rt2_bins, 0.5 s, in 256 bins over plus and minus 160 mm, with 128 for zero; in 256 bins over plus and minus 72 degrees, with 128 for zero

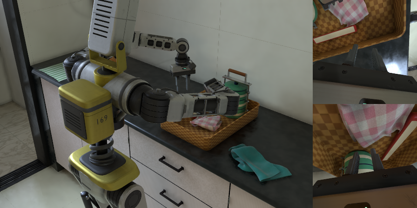R 621 -68 62, 49 13 -86, -25 97 0, 30. L 533 88 166, -4 -8 -100, -87 49 0, 36. Base. Camera -664 -962 962, 61 63 -48, 71 -70 -2

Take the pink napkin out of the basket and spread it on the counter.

0 128 129 99 127 128 128 187 128 128 128 128 128 128 172 128 128 128
